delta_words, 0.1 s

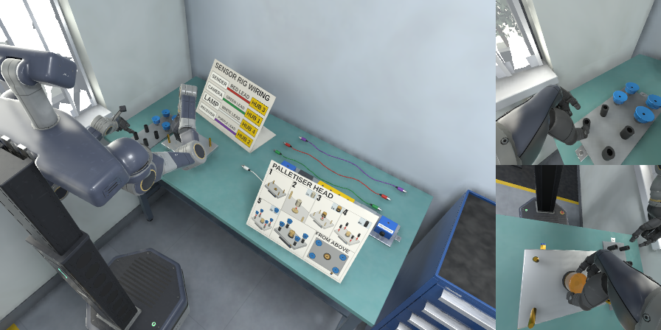R -232 1070 1083, 37 92 11, -88 38 -29, 26, tips 16 18 124, 16 74 125, 6 43 65, -10 40 58, -21 40 53. L -521 1091 1158, 44 84 32, 58 1 -82, 23, tips 15 -20 124, 15 -74 126, 6 -44 74, -10 -40 66, -21 -39 60. Base. Camera 1176, 3 76 65, 100 -4 0

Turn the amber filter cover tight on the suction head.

R away 2 cw 28 close 15t501521495i502480495m500500499r500500500l500501499 L right 0 close 1t500500500i500500500m500500499r500499500l499500499 B500500500
